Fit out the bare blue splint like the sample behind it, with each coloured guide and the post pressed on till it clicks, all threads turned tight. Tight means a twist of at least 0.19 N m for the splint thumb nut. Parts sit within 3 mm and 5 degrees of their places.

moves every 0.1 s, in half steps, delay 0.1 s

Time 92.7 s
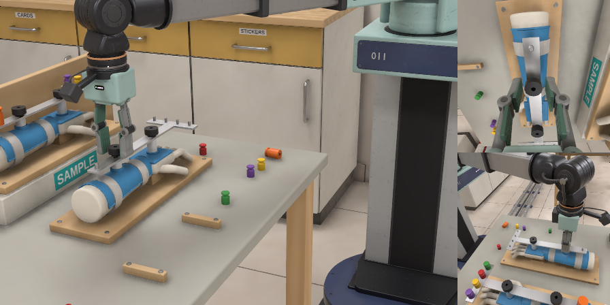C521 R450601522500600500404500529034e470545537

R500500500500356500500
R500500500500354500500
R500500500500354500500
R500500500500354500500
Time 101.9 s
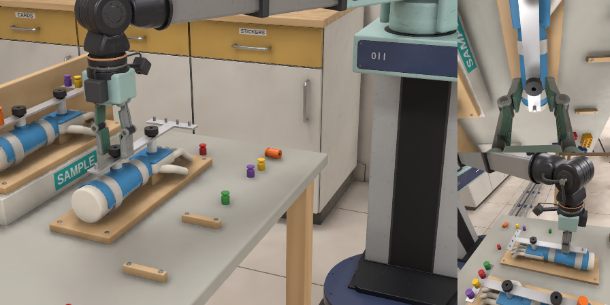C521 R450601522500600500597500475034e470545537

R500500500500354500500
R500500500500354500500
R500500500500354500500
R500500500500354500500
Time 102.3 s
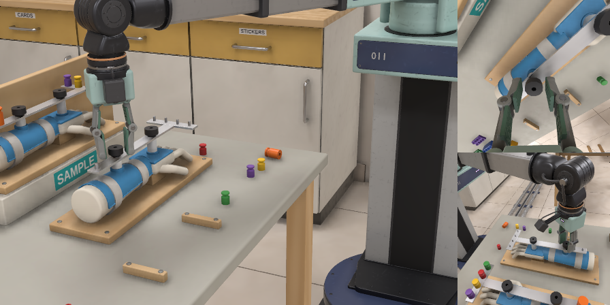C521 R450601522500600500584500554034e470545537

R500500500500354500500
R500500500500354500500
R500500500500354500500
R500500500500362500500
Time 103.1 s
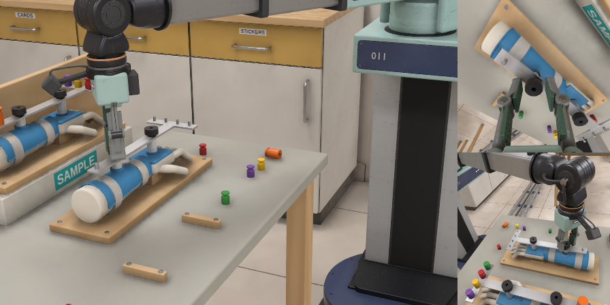C521 R450601522500600500465500594034e470545537

hold
hold
hold
R500500500500508500500
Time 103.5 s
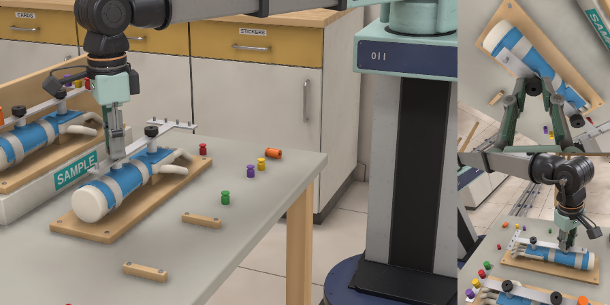C521 R450601522500600500464500593023e470545537

R500500500500546500500
R500500500500590500500
R500500500500624500500
R500500500500638500500
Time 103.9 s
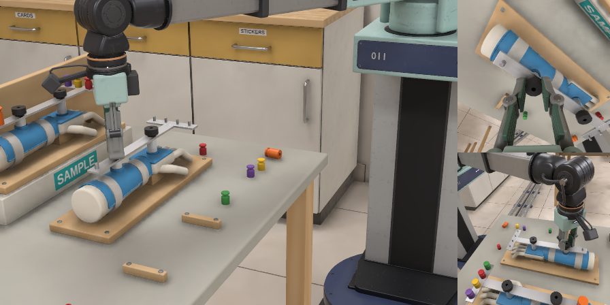C521 R450601522500600500492500600023e470545537

R500500500502644500500
R500500500502646500500
R500500500500646500500
R500500500500646500500
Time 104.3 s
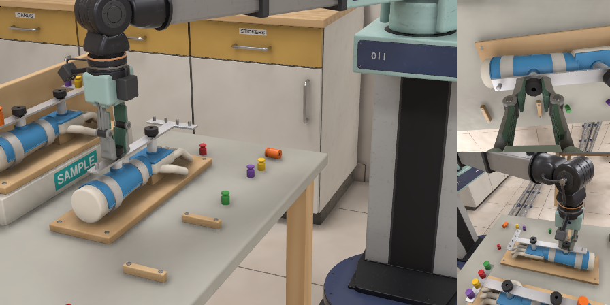C521 R450602522500600500566500575023e470545537

R500500500500646500500
R500500500500646500500
R500500500500646500500
R500500500500646500500
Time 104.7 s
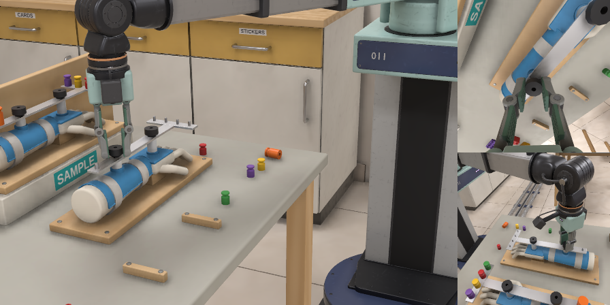C521 R450602522500600500600500502023e470545537

R500500500500646500500
R500500500500646500500
R500500500500646500500
R500502500500646500500
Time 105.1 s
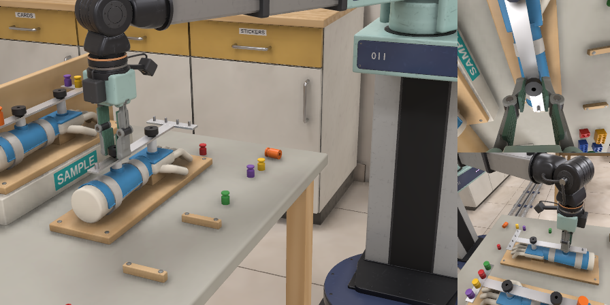C521 R450602522500600500570500428023e470545537

R500502500500648500500
R500502500500648500500
R500502500500646500500
R500502500500646500500
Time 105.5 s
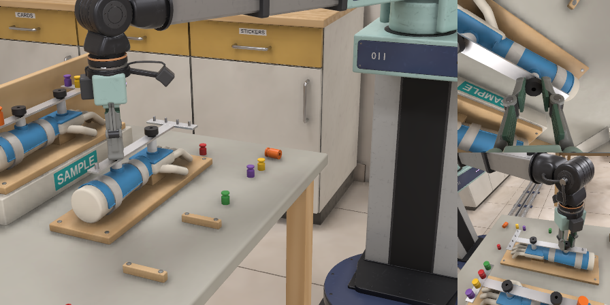C521 R450602522500600500494500400023e470545537

R500502500500646500500
R500502500500646500500
R500502500500646500500
R500502500500646500500
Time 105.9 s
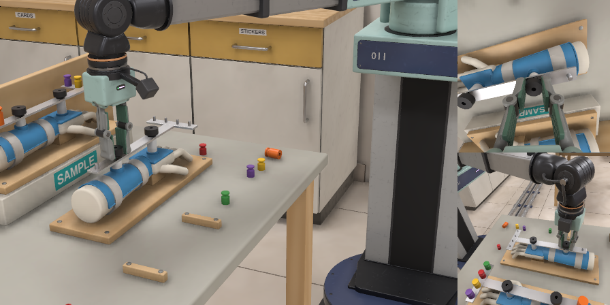C521 R450602522500600500423500436023e470545537

R500502500500646500500
R500502500500646500500
R500502500500646500500
R500502500500640500500
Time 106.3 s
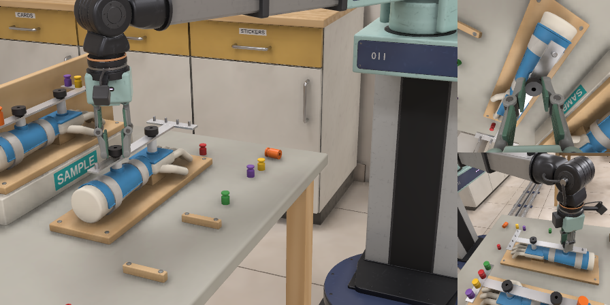C521 R450602522500600500401500513023e470545537

R500502500500602500500
hold
hold
hold
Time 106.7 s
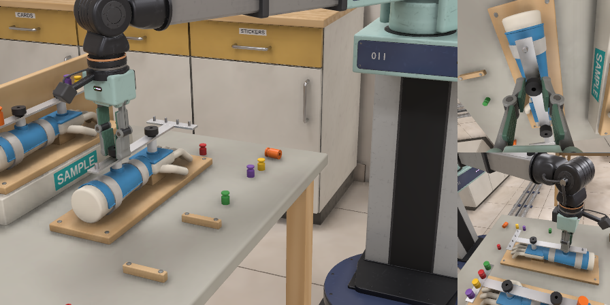C521 R450602522500600500421500562023e470545537

hold
hold
R500502500500500500511
hold
hold
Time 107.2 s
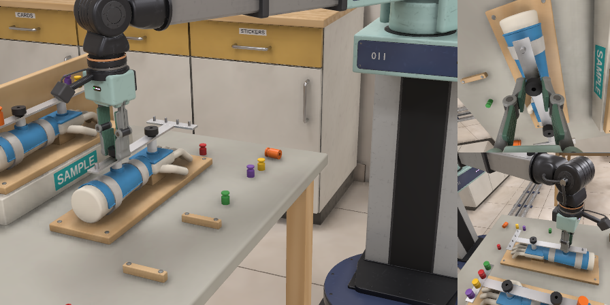C521 R450602522500600500422500563023e470545537

hold
hold
hold
R500498500500474500500
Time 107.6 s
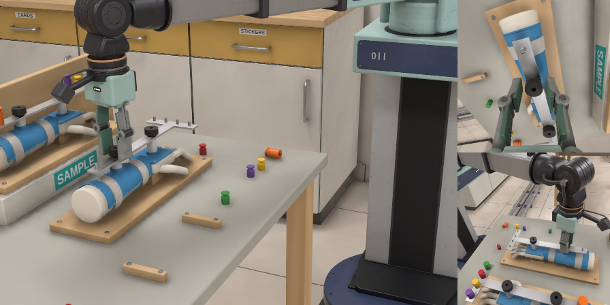C521 R450602522500600500422500563034e470546537

R500498500500432500500
R500500500500390500500
R500500500500366500500
R500500500500358500500
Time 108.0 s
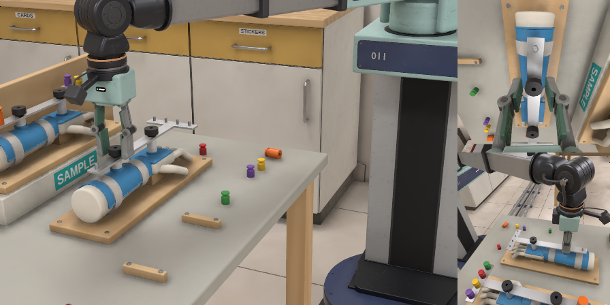C521 R450602522500600500402500519034e470545537

R500500500500356500500
R500500500500354500500
R500500500500354500500
R500500500500354500500
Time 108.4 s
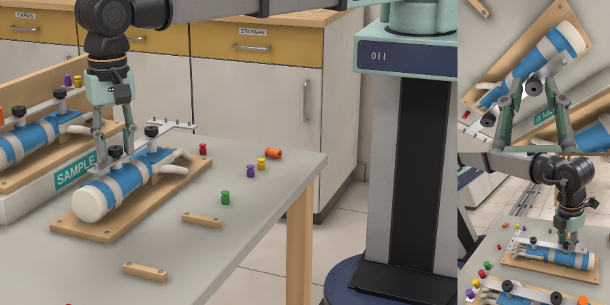C521 R450602522500600500419500441034e470545537

R500500500500354500500
R500500500500354500500
R500500500500354500500
R500500500500354500500
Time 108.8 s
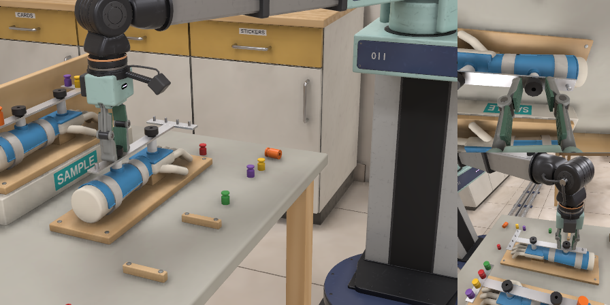C521 R450602522500600500488500401034e470545537

R500500500500354500500
R500500500500354500500
R500500500500354500500
R500500500500354500500
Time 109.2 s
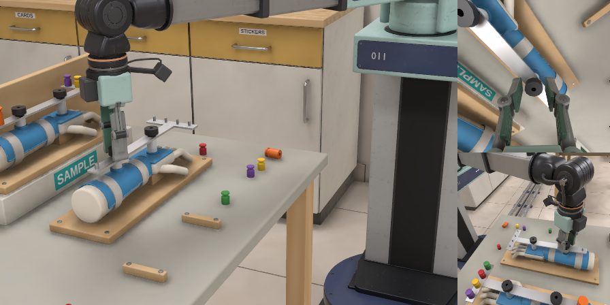C521 R450602522500600500564500424034e470545537

R500500500500354500500
R500500500500354500500
R500500500500354500500
R500500500500354500500
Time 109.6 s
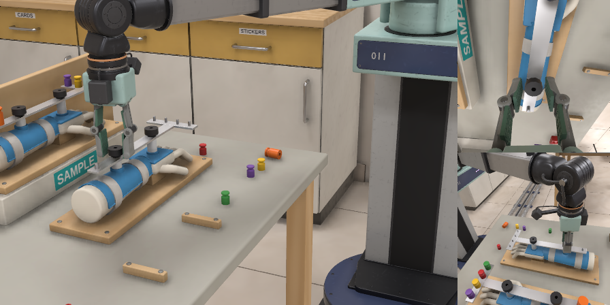C521 R450602522500600500600500495034e470545537

R500500500500354500500
R500500500500354500500
R500500500500354500500
R500500500500354500500
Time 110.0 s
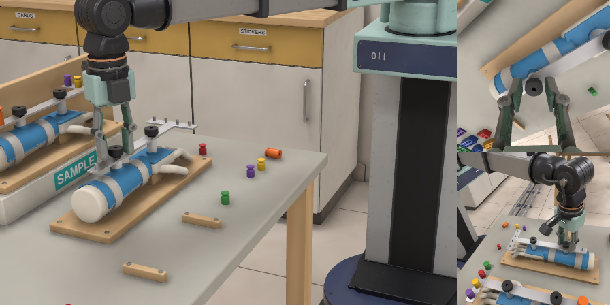C521 R450602522500600500571500570034e470545537

R500500500500354502500
R500500500500354502500
R500500500500354500500
R500500500500378500500
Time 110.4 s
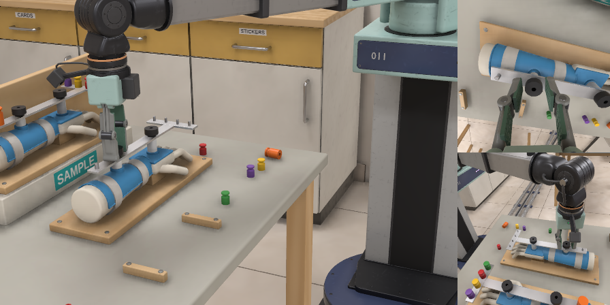C521 R450602522500600500497500600034e470545537

R500500500500422500500
hold
hold
R500500500500496500466
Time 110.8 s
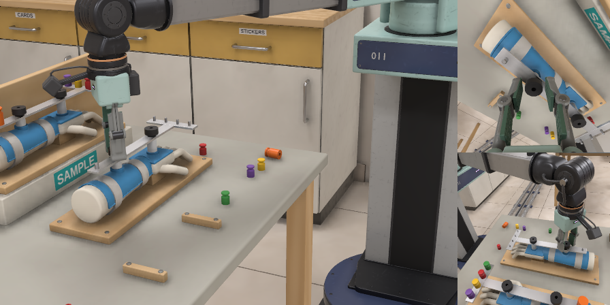C521 R450602522500600500464500593034e470545537

hold
hold
hold
hold
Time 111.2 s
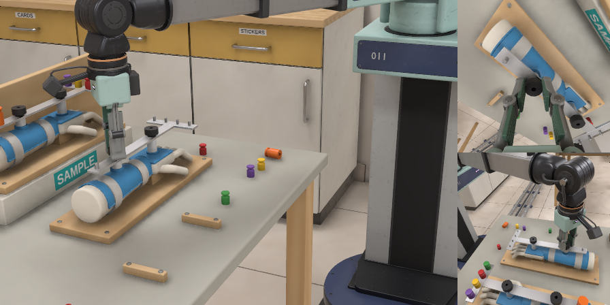C521 R450602522500600500463500593024e470545537

hold
R500500500500526500500
R500500500500570500500
R500500500500610500500
R500500500500634500500
